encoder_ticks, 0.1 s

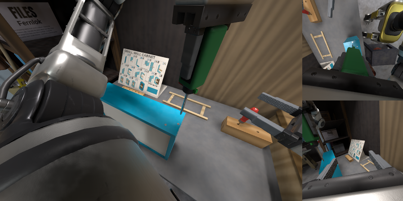R joints 51 42 -55 110 -52 30 -61, 436 22 343, 13 99 0, 99 -13 1, 96. L joints 125 45 -78 117 -49 108 -14, 283 151 448, 0 -1 -100, -99 12 0, 42. Torso joints 466. Base. Head 50 44. Camera 93 63 542, 46 55 -70, 77 -64 0
2625,2521,1418,3299,1461,2389,1355,96,3476,2555,1160,3381,1493,3277,1883,42,466,0,0,2048,2616,2549

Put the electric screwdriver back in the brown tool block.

2624,2521,1418,3299,1461,2389,1354,96,3477,2554,1160,3379,1494,3278,1884,32,466,0,0,2046,2616,2549
